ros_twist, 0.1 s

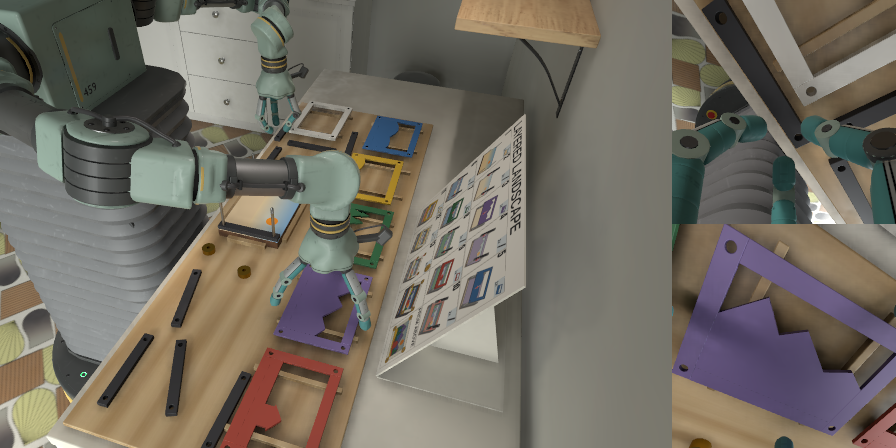R 623 -206 860, 0 0 -100, -1 -100 0, 142, tips 0 -89 143, 77 44 143, -77 44 143. L 341 284 862, 0 0 -100, 100 0 0, 30, tips 0 23 146, 20 -12 147, -20 -12 146. Base. Camera 770 -735 1499, -19 73 -66, 96 28 3

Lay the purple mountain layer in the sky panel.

right_twist: {linear: {x: 0.000, y: -0.005, z: -0.001}, angular: {x: 0.00, y: 0.00, z: 0.00}}
right_gripper: {position: 0.142}
right_thumb: {thumb_x: 0.000, thumb_y: 0.000, thumb_z: 0.000}
right_index: {index_x: 0.000, index_y: 0.000, index_z: 0.000}
right_middle: {middle_x: 0.000, middle_y: 0.000, middle_z: 0.000}
left_twist: {linear: {x: -0.002, y: -0.004, z: 0.003}, angular: {x: 0.00, y: 0.00, z: 0.00}}
left_gripper: {position: 0.030}
left_thumb: {thumb_x: 0.000, thumb_y: 0.000, thumb_z: 0.000}
left_index: {index_x: 0.000, index_y: 0.000, index_z: 0.000}
left_middle: {middle_x: 0.000, middle_y: 0.000, middle_z: 0.000}
cmd_vel: {linear: {x: 0.000, y: 0.000}, angular: {z: 0.00}}
